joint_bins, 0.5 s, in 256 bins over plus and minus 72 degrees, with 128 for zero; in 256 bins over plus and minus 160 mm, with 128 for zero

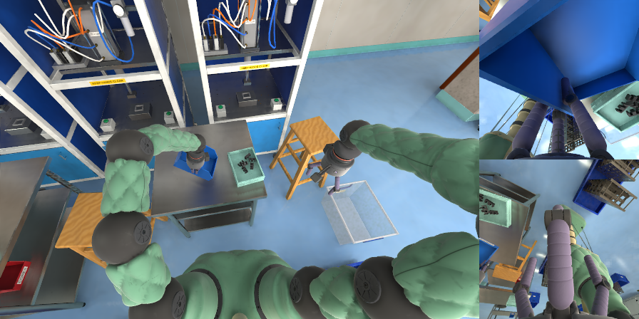R joints 14 0 1 124 -24 53 26, 371 -328 421, 0 0 -100, -42 -91 0, 102. L joints -1 41 24 82 -52 43 -59, 577 197 189, 5 22 -98, 98 -19 1, 9. Torso joints 349. Camera 47 -5 1048, 56 -3 -83, -5 -100 0

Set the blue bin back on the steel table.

128 128 128 128 128 128 128 255 155 134 120 128 178 112 81 0 128
